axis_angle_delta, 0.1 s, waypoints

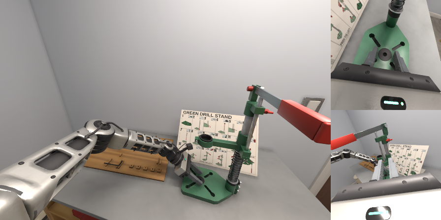R 410 -277 368, 59 80 -3, 80 -59 0, 15. L 534 33 39, 9 -79 -61, -99 -11 1, 45. Base. Head 22 20. Camera 126 35 509, 87 36 -34, 38 -92 0

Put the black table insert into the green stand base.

right position: -0.1 0.1 0.0; rotation: 0.18 0.30 0.94 0.2
left position: -0.2 3.2 2.0; rotation: 0.83 -0.49 0.28 0.7
base: 0.0 0.0 0.0
head: -0.3 0.0
